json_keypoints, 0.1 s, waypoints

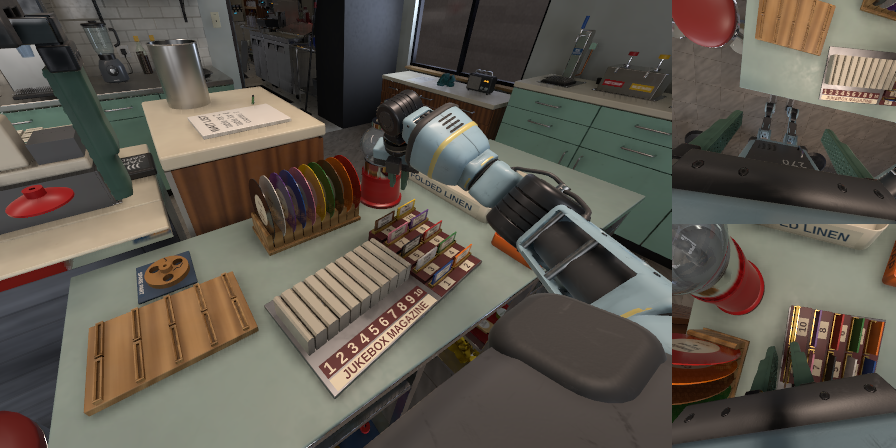R 616 -530 177, 16 -29 -94, -87 -49 0, 19. L 362 48 465, 0 0 -100, 0 -100 0, 110. Base. Head -32 38. Camera 150 -46 554, 67 -42 -62, -53 -85 0
{"right": {"points": [596.5, -495.2, 290.4, 632.5, -520.7, 177.1, 598.5, -539.7, 177.3]}, "left": {"points": [362.0, 48.1, 585.4, 362.3, -16.8, 465.3, 362.2, 113.2, 465.4]}, "base": [0.0, 0.0, 0.000], "head": [-0.560, 0.667]}

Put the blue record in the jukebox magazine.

{"right": {"points": [594.7, -479.4, 318.7, 631.5, -491.3, 203.5, 602.5, -517.3, 203.5]}, "left": {"points": [362.7, 48.3, 585.4, 362.7, -16.7, 465.4, 362.6, 113.3, 465.4]}, "base": [-0.5, 0.3, 0.000], "head": [-0.551, 0.664]}
